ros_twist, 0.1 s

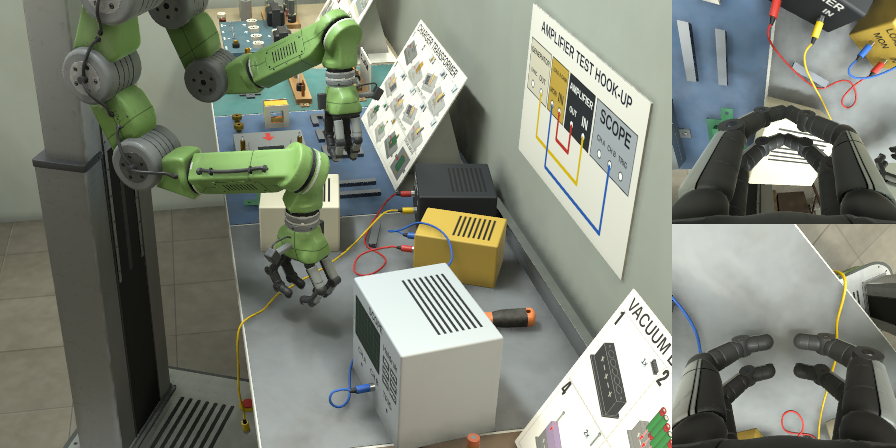R 404 -250 56, -2 0 -100, -93 38 2, 19, tips 18 -18 130, 18 17 130, -18 18 130, -18 -18 130. L 381 139 153, 9 -15 -98, 52 -84 17, 0, tips 18 7 143, 18 -3 143, -18 -5 142, -18 6 143. Base. Camera 826 -1637 1014, -22 84 -49, 97 25 0

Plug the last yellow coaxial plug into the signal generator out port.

right_twist: {linear: {x: -0.021, y: 0.000, z: 0.010}, angular: {x: 0.00, y: -0.03, z: 0.00}}
right_gripper: {position: 0.019}
right_thumb: {thumb_x: 0.000, thumb_y: 0.000, thumb_z: 0.000}
right_index: {index_x: 0.000, index_y: 0.000, index_z: 0.000}
right_middle: {middle_x: 0.000, middle_y: 0.000, middle_z: 0.000}
right_ring: {ring_x: 0.000, ring_y: 0.000, ring_z: 0.000}
left_twist: {linear: {x: -0.023, y: 0.000, z: 0.009}, angular: {x: 0.00, y: 0.00, z: 0.00}}
left_gripper: {position: 0.000}
left_thumb: {thumb_x: 0.000, thumb_y: 0.047, thumb_z: 0.038}
left_index: {index_x: 0.000, index_y: -0.055, index_z: 0.067}
left_middle: {middle_x: 0.000, middle_y: -0.055, middle_z: 0.062}
left_ring: {ring_x: 0.000, ring_y: 0.060, ring_z: 0.062}
cmd_vel: {linear: {x: -0.215, y: 0.000}, angular: {z: 0.00}}
